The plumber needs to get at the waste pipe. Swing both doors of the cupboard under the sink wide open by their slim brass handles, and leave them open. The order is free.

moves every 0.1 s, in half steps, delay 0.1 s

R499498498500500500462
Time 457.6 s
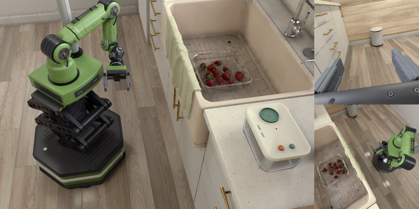C548 R452761513509510401401496491094e439702593

R502500499505500497500
R508506497511498491500
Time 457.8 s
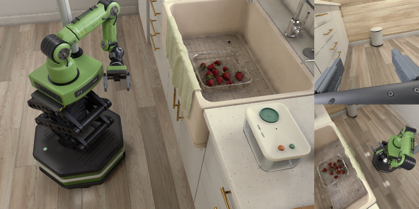C548 R452761513509511401400497491094e439701593

R518514498523496480500
R529522497536494471500
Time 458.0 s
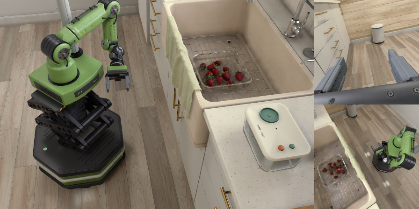C548 R454762513511518402401504489067e440698591

R538526496543494464500
R543530496547494462500
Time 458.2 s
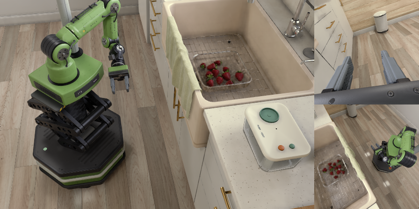C548 R458765512517531406402519489056e442692587

R545530499547494462500
R544528502550496463500
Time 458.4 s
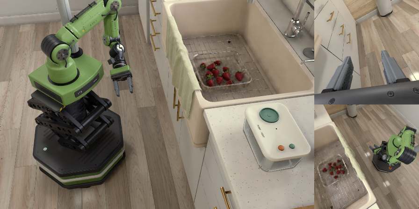C548 R462768512522541411405530491056e443689584

R545528504550496463500
R545526504550496463500
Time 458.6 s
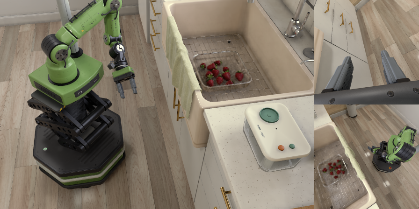C548 R467771512529553420411545497056e444685579

R544524505550498463500
R545522506551498461500
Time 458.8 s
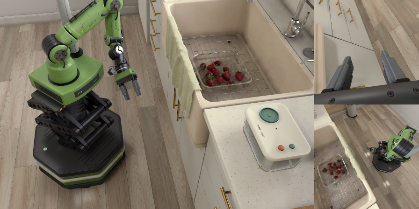C548 R473775513540563434420559508056e447680570

R543520507552498463500
R542518509552500466500
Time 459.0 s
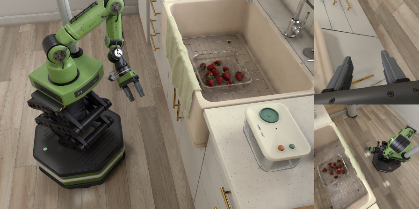C548 R478778514550569447428567520056e450679564

R540518510553500468500
R539516512553500468500
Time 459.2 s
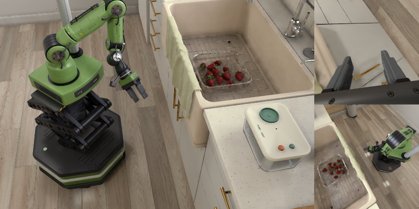C548 R483780515558571460437570534056e453679555

R535514513552502466500
R532512512552504466500
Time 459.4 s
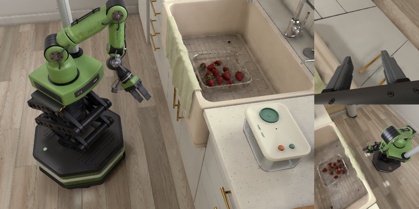C548 R487782516566570473446570548056e456680546

R530510513551508469500
R529508515548512471500
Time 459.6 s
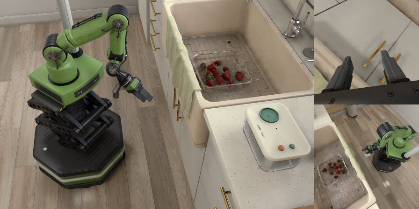C548 R490783517574566483456565562056e458682531

R528510517547516476500
R535512520551520483500e455566290
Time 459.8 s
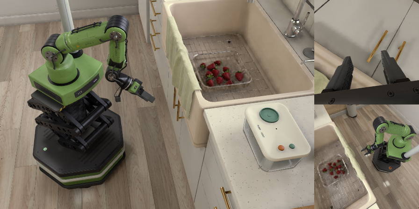C548 R493784519578561489466557575056e457686514

R544514519554522488500e435590296
R552514521558518493500e433598343
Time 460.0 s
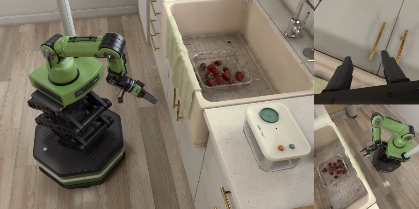C548 R497786519580560493474546585056e454689503

R558516522557514496500
R562520521553508496500
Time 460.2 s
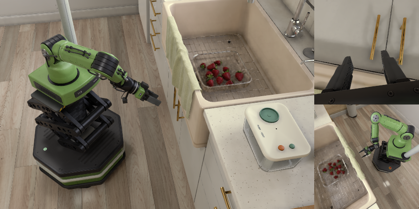C548 R502788521581559499481528594056e448699486

R555522519542504499500
R538516514529500500500
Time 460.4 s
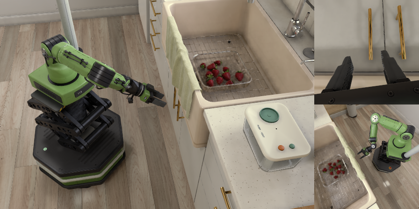C548 R510791523582557508485507599056e444709479

R519510511517498501500
R506504506
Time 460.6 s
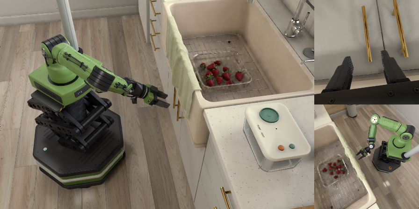C548 R513793524581557512485501599056e443712478

hold
R498498501500500500500
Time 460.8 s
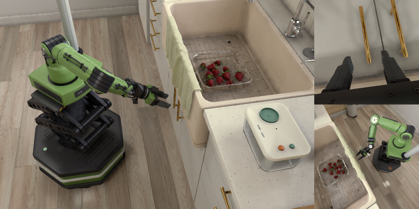C548 R513793524581557512485500599056e443712478

hold
hold
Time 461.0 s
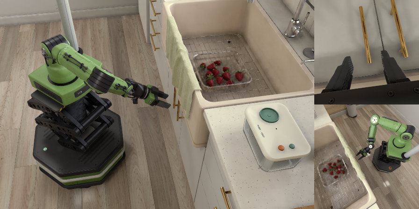C548 R513793524581557512485500599056e443712478

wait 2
R497496499
R496496501
hold
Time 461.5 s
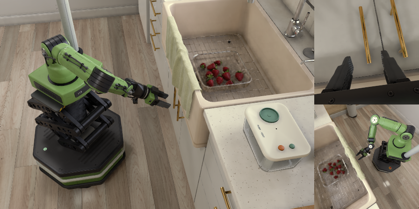C548 R513793524581557512485500599056e443712478

R498496501
hold
R500498500
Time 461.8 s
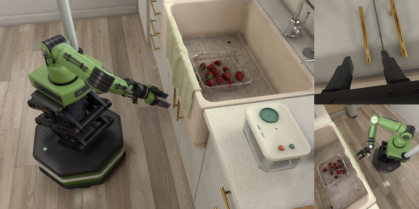C548 R513793524581557512485500599056e443712478

R507506500
R517516503
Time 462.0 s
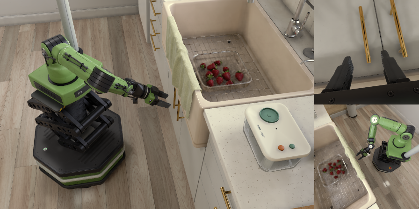C548 R514793524581557512485500599056e444712479

R532530505
R543540507
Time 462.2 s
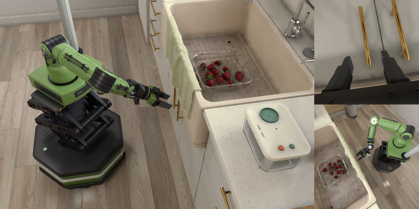C548 R517797525581557513485500599056e446715480

R548540507
R543534507
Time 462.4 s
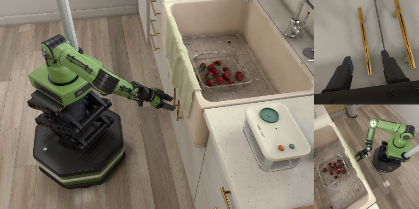C548 R521800526581557512485500599056e447718482

R536524507
R528516506500500500460
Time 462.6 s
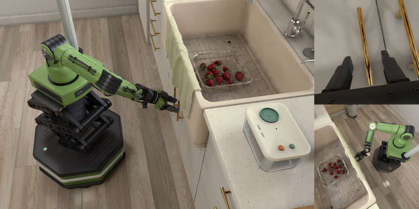C548 R527805527581557512485500599056e450723486

R518510502500500500460
R510506501500500500460e503514505
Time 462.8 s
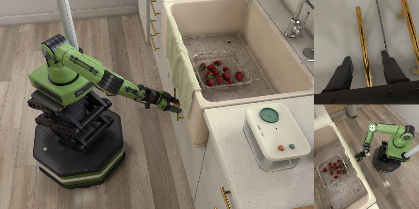C548 R529806527581557513485500599056e451724487

R504500499500500500460e500510500
R500498500500500500462
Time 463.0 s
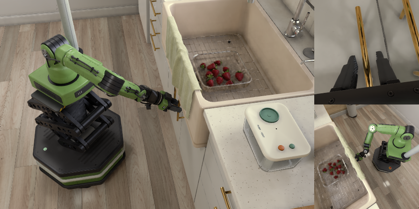C548 R530807527581557513485500599023e451726488

hold
hold
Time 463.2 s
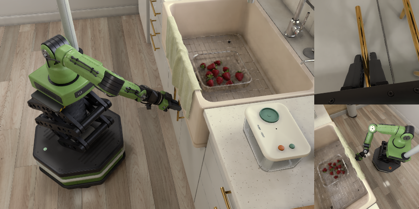C548 R530807527581557512485500599011e451726488

hold
hold
R493496500500498500500
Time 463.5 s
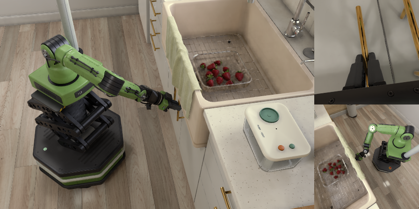C548 R530807527581557512485500599011e451726488

R489496498
R478496495501496502500
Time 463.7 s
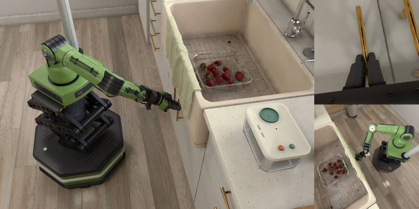C548 R529807527581557513484500599011e451725487

R467496490499494503500
R451498484499492503500
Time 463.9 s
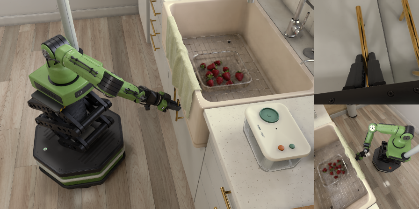C548 R528807526581557514482500598012e450725486

R437498477501492504500
R420498466499490506500
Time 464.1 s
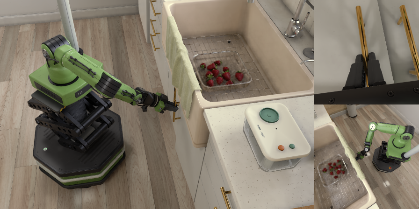C548 R523807525580557517479500598012e448724484

R415498458499488506500e443488442
R414498449501488504500e434490440
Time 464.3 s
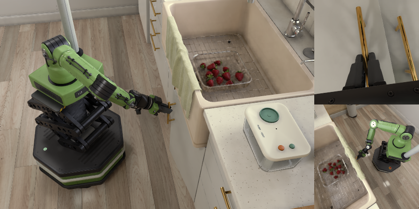C548 R512807519578559521473500596012e440722475

R419498446499488503500e433490446
R422498439499490503500
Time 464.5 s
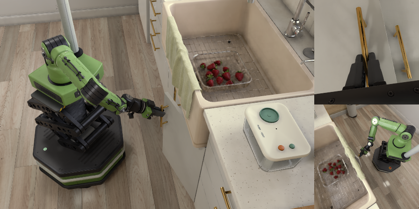C548 R505807515576560524470500595011e436722472

R424498435500494500500
R428498428500496500500
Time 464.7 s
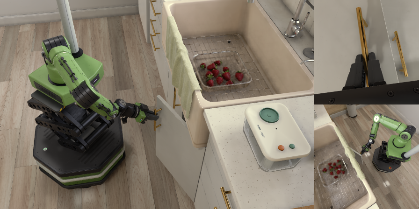C548 R497807509575560528465500594012e429721466

R434498426500496500500
R439498423500496500500
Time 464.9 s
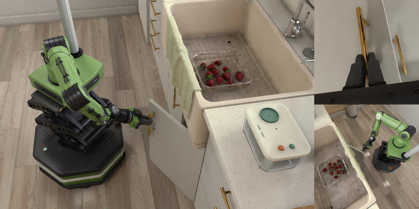C548 R488807499575559530463500593012e417719460

R443498418500498500500
R450498413502500499500
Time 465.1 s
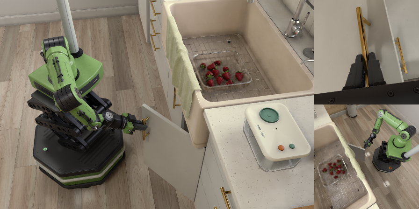C548 R482807490574559532461500592012e410717458

R455498410501500497500
R463498407501502497500
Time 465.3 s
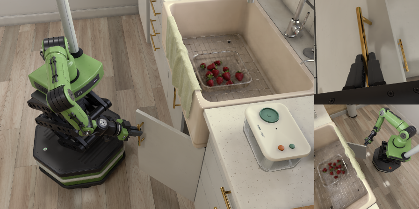C548 R477807481574558533460500591012e404717456

R469498406
R476498401501506497500
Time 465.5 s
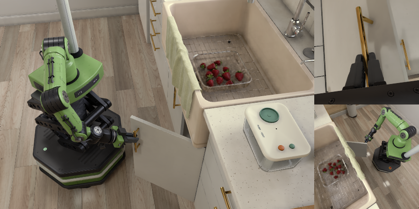C548 R474807473575557533459500591012e402717455

R482498400502508496500
R489498400502510496500
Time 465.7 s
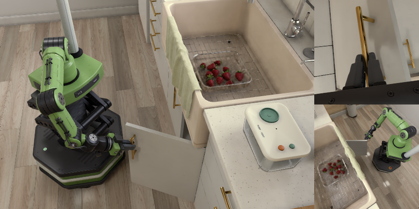C548 R471807463576556533460500592012e398719455

R494498401502510496500
R502498401502512496500
